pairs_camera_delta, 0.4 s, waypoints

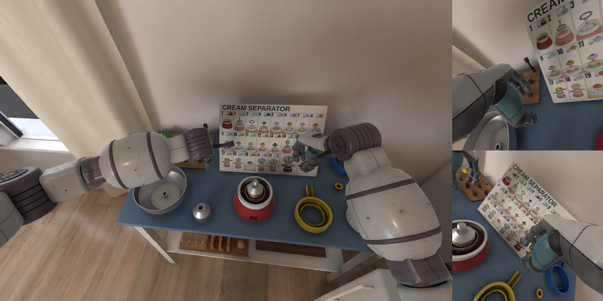R 272 42 762, 6 65 76, -24 -73 64, 26, tips 21 35 153, 34 82 154, 9 81 154. L -82 33 874, 6 64 77, 29 73 -62, 59, tips 22 -18 153, 34 -98 155, 9 -98 154. Base. Camera 810, -6 -65 -76

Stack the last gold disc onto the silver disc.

R: position x=+0 y=+0 z=+0 rotation rx=-0.1 ry=+0.0 rz=+0.0 grip=+1 thumb thumb_x=+0 thumb_y=+0 thumb_z=-1 index index_x=+0 index_y=+1 index_z=+0 middle middle_x=+0 middle_y=+1 middle_z=+0 | L: position x=-117 y=-47 z=+76 rotation rx=-0.6 ry=-9.5 rz=-10.5 grip=+1 thumb thumb_x=+0 thumb_y=+0 thumb_z=+0 index index_x=+0 index_y=+0 index_z=+0 middle middle_x=+0 middle_y=+0 middle_z=+0 | base forward=+0 left=+0 turn_left=+0.0
